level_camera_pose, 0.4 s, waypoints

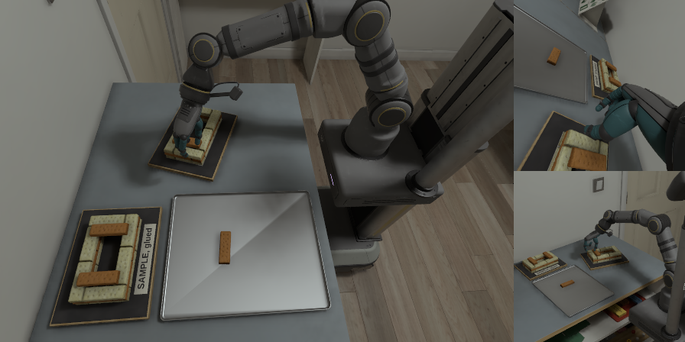R -122 525 405, 0 100 -2, -50 -2 -87, 19, tips 13 17 104, 13 62 106, 6 36 62. Base. Camera 631, 5 83 55, 100 -6 0
R469631351500600498450498413019t500500500i500500500m500500500 B500500500

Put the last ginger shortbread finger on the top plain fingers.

R480634327499600499415498447019
